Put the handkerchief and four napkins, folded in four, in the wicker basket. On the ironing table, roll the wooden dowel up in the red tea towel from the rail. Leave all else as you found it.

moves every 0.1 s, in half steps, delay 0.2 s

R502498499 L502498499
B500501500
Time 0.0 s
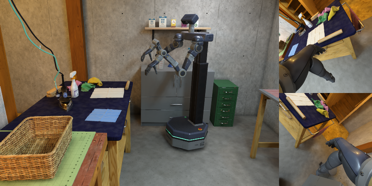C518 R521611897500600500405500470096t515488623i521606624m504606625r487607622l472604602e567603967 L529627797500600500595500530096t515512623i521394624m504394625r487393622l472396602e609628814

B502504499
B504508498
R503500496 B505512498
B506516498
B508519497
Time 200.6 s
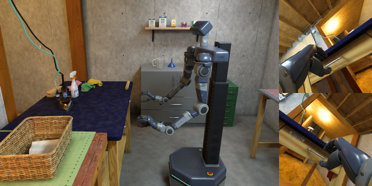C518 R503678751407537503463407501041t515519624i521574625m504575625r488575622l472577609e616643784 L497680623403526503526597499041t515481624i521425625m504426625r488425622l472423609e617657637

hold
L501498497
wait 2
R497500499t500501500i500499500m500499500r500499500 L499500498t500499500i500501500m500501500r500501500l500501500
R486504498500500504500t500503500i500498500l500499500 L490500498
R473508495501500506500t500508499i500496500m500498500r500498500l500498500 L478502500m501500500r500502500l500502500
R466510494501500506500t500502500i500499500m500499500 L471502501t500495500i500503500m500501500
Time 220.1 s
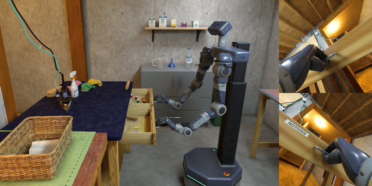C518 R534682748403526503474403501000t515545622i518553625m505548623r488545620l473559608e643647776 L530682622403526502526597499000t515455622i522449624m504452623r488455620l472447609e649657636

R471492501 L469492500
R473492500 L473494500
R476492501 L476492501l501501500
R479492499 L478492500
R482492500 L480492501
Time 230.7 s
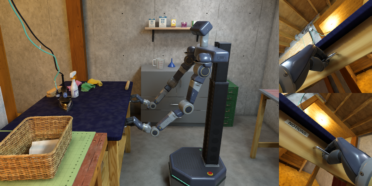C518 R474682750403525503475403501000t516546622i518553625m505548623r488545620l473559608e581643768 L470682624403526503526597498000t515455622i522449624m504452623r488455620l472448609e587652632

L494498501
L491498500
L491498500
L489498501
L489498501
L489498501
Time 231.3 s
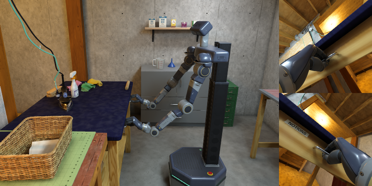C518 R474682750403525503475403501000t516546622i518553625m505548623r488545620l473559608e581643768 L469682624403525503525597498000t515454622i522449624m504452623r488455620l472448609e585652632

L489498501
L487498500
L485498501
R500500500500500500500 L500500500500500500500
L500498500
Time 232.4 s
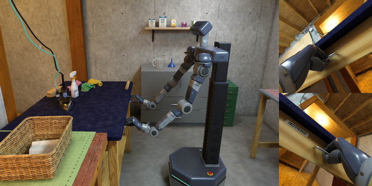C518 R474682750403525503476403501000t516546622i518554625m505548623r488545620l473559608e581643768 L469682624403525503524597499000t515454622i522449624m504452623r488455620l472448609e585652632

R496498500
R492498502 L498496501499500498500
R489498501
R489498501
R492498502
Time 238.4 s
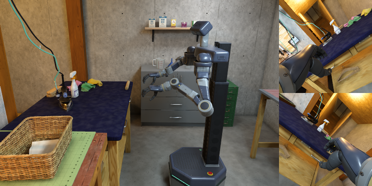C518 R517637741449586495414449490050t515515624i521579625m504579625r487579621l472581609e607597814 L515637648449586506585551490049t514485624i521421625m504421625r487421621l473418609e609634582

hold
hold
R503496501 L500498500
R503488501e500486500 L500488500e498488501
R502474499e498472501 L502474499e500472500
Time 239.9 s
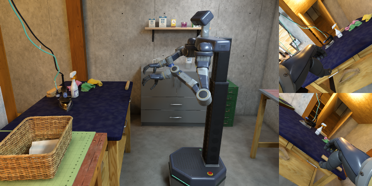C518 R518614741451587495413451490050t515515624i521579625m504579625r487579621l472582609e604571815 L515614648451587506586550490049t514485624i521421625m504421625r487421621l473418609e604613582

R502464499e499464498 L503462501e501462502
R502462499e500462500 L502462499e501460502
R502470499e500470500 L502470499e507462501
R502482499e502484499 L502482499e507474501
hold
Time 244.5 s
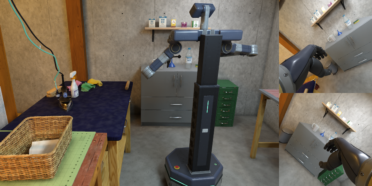C518 R669604807490587548483451585050t515515624i521579625m504579625r487579621l472582609e749561727 L576604802502587550498550413049t514485624i521421625m504421625r487421621l473418609e518601707

B503503415
B503502416
B502502417
B502503417
B502503418
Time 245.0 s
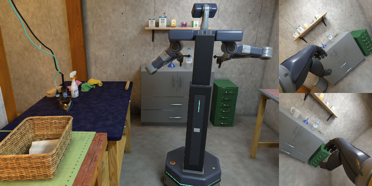C518 R704604788507587549512451586050t515515624i521579625m504579625r487579621l472582609e754561686 L615604814518587546470550419049t514485624i521421625m504421625r487421621l473418609e529601742

B503502419
B503502421
B502503423
B502503424
B502502425
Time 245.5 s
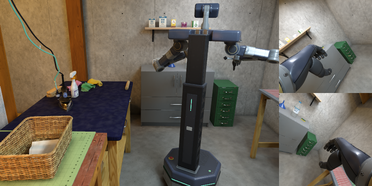C518 R730604760521587544538451578050t515515624i521579625m504579625r487579621l472582609e746561647 L654604812531587539446550432049t514485624i521421625m504421625r487421621l473418609e549601771

B502502428
B502502430
B503502432
B502502434
B502502437
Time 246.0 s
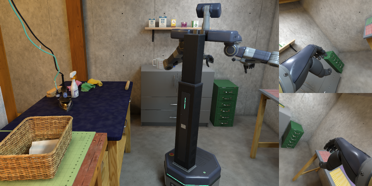C518 R745603729533587537558451565050t515515624i521579625m504579625r487579621l472582609e729561617 L686603800541587528429550450049t514485624i521421625m504421625r487421621l473418609e575601790

B502502440
B502502442
B501502445
B501502448
B501502451
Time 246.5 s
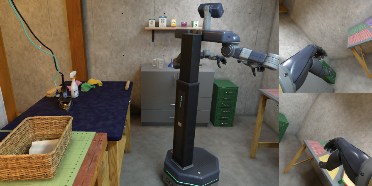C518 R751604702540587528572451550050t515515624i521579625m504579625r487579621l472582609e709561596 L709603784546587518419550468049t514485624i521421625m504421625r487421621l473418609e599601800

B502501455
B502501458
B501501461
B501501465
B501501468
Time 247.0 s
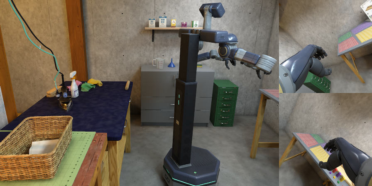C518 R751604680545587520579451536050t515515624i521579625m504579625r487579621l472582609e691561583 L724604769549587510415550482049t514485624i521421625m504421625r487421621l473418609e618601804

B501501472
B500501475
B500501479
B501501483
B501501487
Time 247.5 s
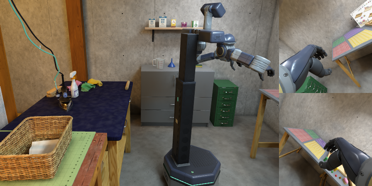C518 R749604668547587516583451528050t515515624i521579625m504579625r487579621l472582609e679561577 L732603758549587505414550491049t514485624i521421625m504421625r487421621l473418609e630601804

B500500491
B500500494
hold
hold
hold
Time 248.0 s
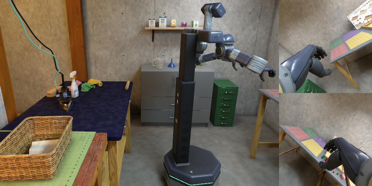C518 R748603664547587514583451525050t515515624i521579625m504579625r487579621l472582609e675561576 L734603755550587503413550494049t514485624i521421625m504421625r487421621l473418609e633601804

hold
B500497499
B500492498
B500487496
B500483495
B500478493
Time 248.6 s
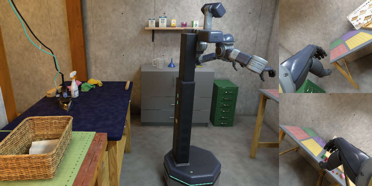C518 R748603663547587514583451525050t515515624i521579625m504579625r487579621l472582609e675561574 L734604754550587503413550494049t514485624i521421625m504421625r487421621l473418609e634601803

B500473492
B501468491
B501464490
B500461488
B500457487
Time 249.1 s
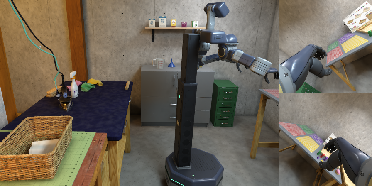C518 R749603643548587512584451522050t515515624i521579625m504579625r487579621l472582609e674561555 L738603735550587501413550497049t514485624i521421625m504421625r487421621l473418609e640601785

B500453486
B500449485
B500446484
B500443483
B500440482
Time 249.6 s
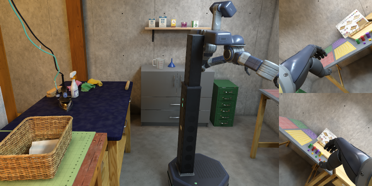C518 R750603611548587510585451518050t515515624i521579625m504579625r487579621l472582609e669561526 L744603703550587499413550502049t514485624i521421625m504421625r487421621l473418609e649601757

B500438482
B500436481
B500435481
B500433480
B500432480
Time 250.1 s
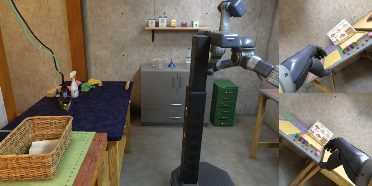C518 R748603567549587506586451511050t515515624i521579625m504579625r487579621l472582609e662561488 L749603660549587495414550508049t514485624i521421625m504421625r487421621l473418609e658601720

B499432480
B499432480
B500431480
B500431480
B500433480
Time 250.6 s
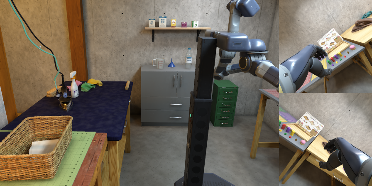C518 R742603520549587503587451505050t515515624i521579625m504579625r487579621l472582609e650561448 L750603612549587491414550515049t514485624i521421625m504421625r487421621l473418609e665601679

B500434480
B500435481
B500437482
B500439482
B500442482
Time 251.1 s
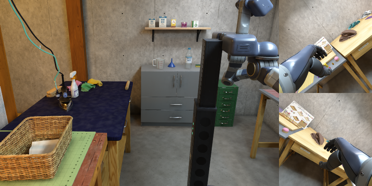C518 R733604474549587499587451498050t515515624i521579625m504579625r487579621l472582609e636561410 L748603565548587488416550521049t514485624i521421625m504421625r487421621l473418609e668601639

B500445483
B500448485
B500451486
B500454487
B500458487
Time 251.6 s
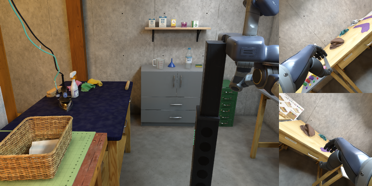C518 R723604436549587496587451492050t515515624i521579625m504579625r487579621l472582609e622561379 L744603526547587485417550527049t514485624i521421625m504421625r487421621l473418609e669601607

B500462489
B500467490
B500471492
B500476493
B500480494
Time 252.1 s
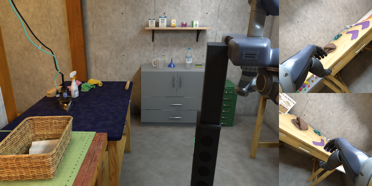C518 R714604411549587494586451488050t515515624i521579625m504579625r487579621l472582609e611561359 L739603500547587483419550530049t514485624i521421625m504421625r487421621l473418609e668601585

B501485495
B501490497
B500495499
hold
hold
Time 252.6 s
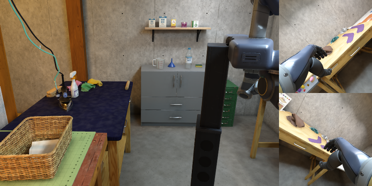C518 R711604400549587493586451487050t515515624i521579625m504579625r487579621l472582609e608561352 L737603489546587482419550532049t514485624i521421625m504421625r487421621l473418609e667601577

hold
hold
hold
hold
B500501496
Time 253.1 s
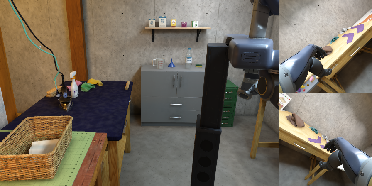C518 R711603401549587492586451487050t515515624i521579625m504579625r487579621l472582609e608561352 L737603489546587482419550532049t514485624i521421625m504421625r487421621l473418609e667601577

B499502490
B498504482
B497506475
B497507468
B496508461
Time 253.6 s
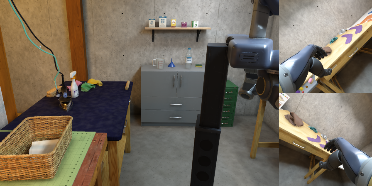C518 R707604398548587491586451483050t515515624i521579625m504579625r487579621l472582609e601561355 L737603486545587480420550535049t514485624i521421625m504421625r487421621l473418609e672601575

B496510454
B496512449
B495512444
B494513438
B494515433
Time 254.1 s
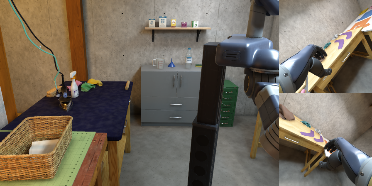C518 R691604389546587482581451469050t515515624i521579625m504579625r487579621l472582609e577561365 L736603470541587472428550548049t514485624i521421625m504421625r487421621l473418609e687601569

B494516430
B494516427
B493517424
B493517421
B493518420
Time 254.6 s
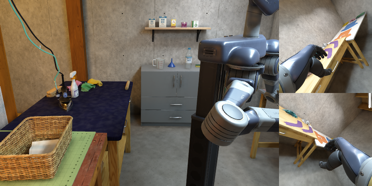C518 R666603381540587472572451450050t515515624i521579625m504579625r487579621l472582609e552561383 L729603449533587463441550564049t514485624i521421625m504421625r487421621l473418609e704601558

B493518419
B493518419
B494518419
B494518421
B493517423
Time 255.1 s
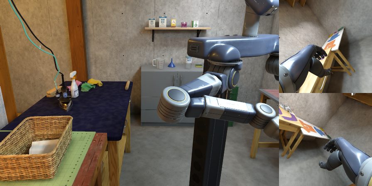C518 R629603381529587460551451429050t515515624i521579625m504579625r487579621l472582609e520561425 L711603423519587454466550580049t514485624i521421625m504421625r487421621l473418609e726601531

B493516426
B494515428
B494515432
B494514437
B495513442
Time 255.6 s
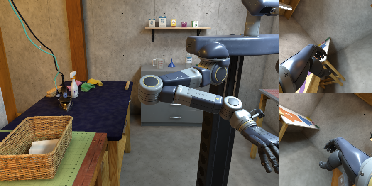C518 R598603390516587453528451417050t515515624i521579625m504579625r487579621l472582609e508561463 L689603407505587451491550586049t514485624i521421625m504421625r487421621l473418609e735601507

B496512447
B496510453
B496509459
B497507466
B497506473
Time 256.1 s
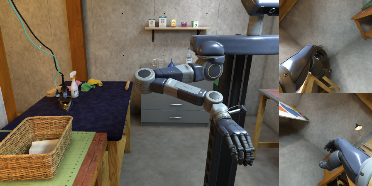C518 R580603402506587451510451413050t515515624i521579625m504579625r487579621l472582609e506561491 L672604399494587451509550586049t514485624i521421625m504421625r487421621l473418609e738601489

B498504480
B499503486
hold
hold
hold
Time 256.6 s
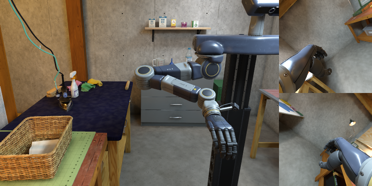C518 R572603408501587451503451413050t515515624i521579625m504579625r487579621l472582609e506561500 L664603398490587451517550585049t514485624i521421625m504421625r487421621l473418609e737601482

hold
hold
hold
L502502504
L500508504504500503500
L499516507508500503500e489514510
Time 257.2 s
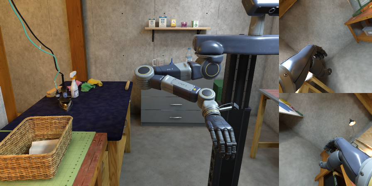C518 R572603408501587451503451413050t515515624i521579625m504579625r487579621l472582609e506561500 L664603398490587451516550585049t514485624i521421625m504421625r487421621l473418609e737601483

L499522512511498504500e480522519
L498528514512498507500e478524524
L497532517514496511500e477526529
L500534518517494512500e468530534
L505534520518490514500e459532538
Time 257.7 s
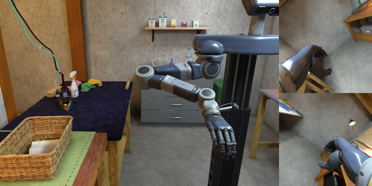C518 R572604408501587451503451413050t515515624i521579625m504579625r487579621l472582609e506561500 L664609400487590458514544589049t514485624i521421625m504421625r487421621l473418609e734605486

L512532519520486519500e451534542
L513530518521482521500e444534541
L514526515522478522500e435534536
L511518513521478525500e426532532
L509512509518478527500e418530525
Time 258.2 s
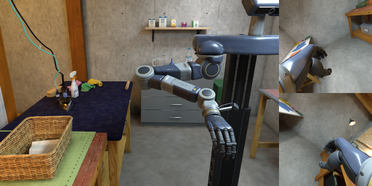C518 R572603408501587451503451413050t515515624i521579625m504579625r487579621l472582609e506561500 L665619405475593474495525597049t514485624i521421625m504421625r487421621l473418609e718616500

L503504505516478528500e412528516
L498498501514482529500e410524502
L488494499511490523500e416518492
L478496500510498515500e426512485
L467498501506506508500e442508482
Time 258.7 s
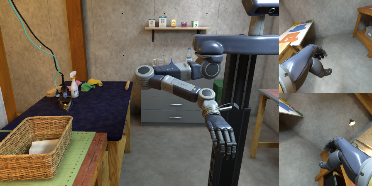C518 R572604408501587451503451413050t515515624i521579625m504579625r487579621l472582609e506561500 L665621407455587482472505596049t514485624i521421625m504421625r487421621l473418609e696623503

L462498501504512500500e455506477
L462494499500516496500e463504474
L464488495499518494500e470502470
L470484493496518491500
L475478486494518487500
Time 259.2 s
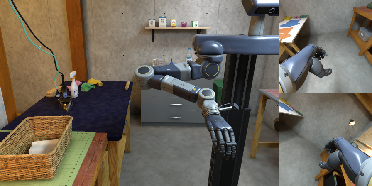C518 R572604408501587451503451413050t515515624i521579625m504579625r487579621l472582609e506561500 L655619406451587490481500598049t514485624i521421625m504421625r487421621l473418609e684624497

L480478486494518487500e485500456
L486478485493516486500e498498459
L497480484492514484500e500498460
L499480485491514482500e503498461
L504480485491512482500e507496461
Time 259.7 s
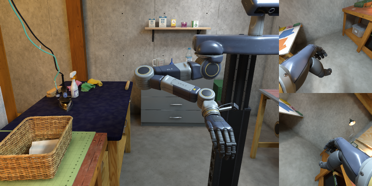C518 R572604408501587451503451413050t515515624i521579625m504579625r487579621l472582609e506561500 L649614402461592492497507600049t514485624i521421625m504421625r487421621l473418609e680624486

L509482487493512481500e513494463
L513486487493510481500e516494465
L516490488495508480500e517494471
L517492489495508480500e518492473
L516492492496506482500e518494478
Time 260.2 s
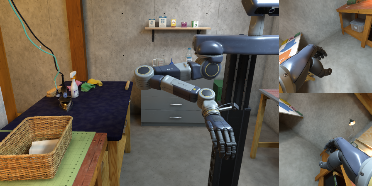C518 R572604408502587451503451413050t515515624i521579625m504579625r487579621l472582609e506561500 L652610397478597489510514599049t514485624i521421625m504421625r487421621l473418609e684622476

L517494494497504484500e517494480
L517496494497504486500e516494483
L514498497498504487500e513496487
L513498498500504491500e510496488
L509498500499502494500e509496491
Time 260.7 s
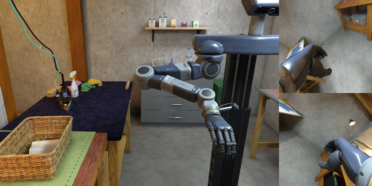C518 R572604408501587451503451413050t515515624i521579625m504579625r487579621l472582609e506561500 L657609395493599487518514597049t514485624i521421625m504421625r487421621l473418609e688621471

L504498500
L503498501
L503498501500500500500
hold
L502500504
hold
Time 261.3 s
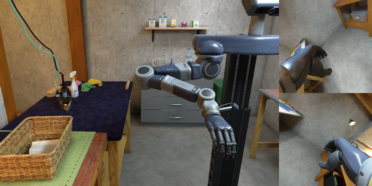C518 R572604408501587451503451413050t515515624i521579625m504579625r487579621l472582609e506561500 L658608394497599486520514597049t514485624i521421625m504421625r487421621l473418609e690620470

R502496499
R505488491496500502500e505514491
R511478481493502504500e508532480
R514468473490502503500e513544476
R515458466488504504500e517558471
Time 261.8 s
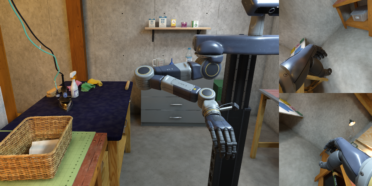C518 R573602406501586449503449414050t515515624i521579625m504579625r487579621l472582609e507564498 L658608394497599486520514597049t514485624i521421625m504421625r487421621l473418609e690620470

R514454464489506505500e527570464
R507456465494508505500e537578462
R503462470499510503500e546584462
R498474479504512500500e557588465
R494490487511512499500e566588472
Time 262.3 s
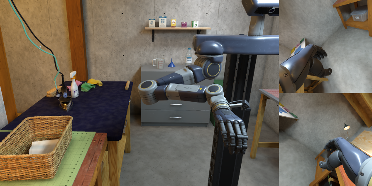C518 R575590396494582443500443418050t515515624i521579625m504579625r487579621l472582609e515583489 L658609394497599486520514597049t514485624i521421625m504421625r487421621l473418609e690620470

R491508495517508498500e572584478
R491524504523504497500e575578485
R494538514528502497500e577568493 L501498502
R497548521530498497500e573558500
R503552528530496494500e567548505
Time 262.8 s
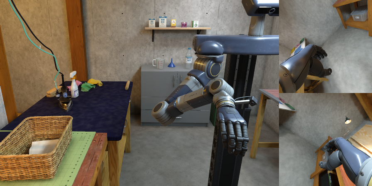C518 R573593394493591458493458410050t515515624i521579625m504579625r487579621l472582609e535605484 L659609394497599487520514597049t514485624i521421625m504421625r487421621l473418609e690620470

R503550530529494495500e557538507
R505542529522492496500e546528508
R505532524516494497500e533520508
R503520516510496497500e520510504
R502508508506498499500e507502501
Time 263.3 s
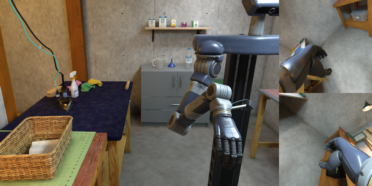C518 R574606402499598482496482402050t515515624i521579625m504579625r487579621l472582609e550616486 L659609394497599487520514597049t514485624i521421625m504421625r487421621l473418609e690620470

Re501498497
hold
hold
hold
B499499497
B496495490
